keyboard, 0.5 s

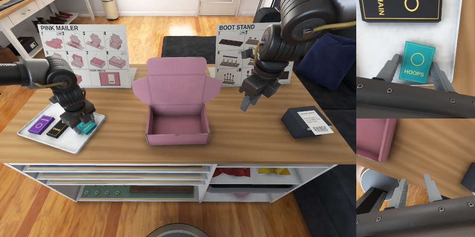R 229 381 380, 0 100 9, 81 -5 59, 35. L -398 563 432, -21 97 12, 52 0 86, 64. Base. Head 0 50. Camera 582, 0 77 64, 100 0 0

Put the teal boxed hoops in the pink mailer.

L> d1 r1 x6
